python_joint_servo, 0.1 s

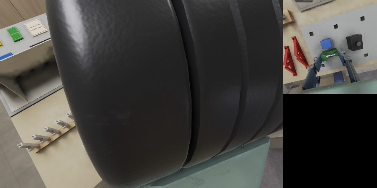R joints 22 40 0 131 0 9 -22, 354 -130 61, 1 0 -100, 0 -100 0, 59. Torso joints 454. Base. Camera 251 -55 741, 24 -32 -92, -63 -77 10
arm.servo_j([0.393, 0.703, 0.007, 2.281, 0.003, 0.152, -0.386])
arm.gripper.move(0.059)
torso.move(0.454)
base.move(0.000, 0.000, 0.000)

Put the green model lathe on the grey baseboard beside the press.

arm.servo_j([0.395, 0.717, 0.009, 2.277, 0.003, 0.141, -0.387])
arm.gripper.move(0.049)
